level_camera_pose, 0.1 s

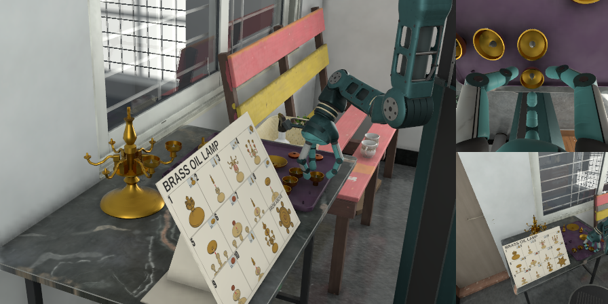R 259 671 1434, 0 100 0, 79 0 61, 51, tips 0 -34 152, 30 17 152, -29 17 152. Base. Camera 718, 1 40 92, 100 -3 0
R565668609500600500579500561051t500500500i500500500m500500500 B500500500

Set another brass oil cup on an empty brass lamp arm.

R565670609500600500579500561052i499499500m499500500
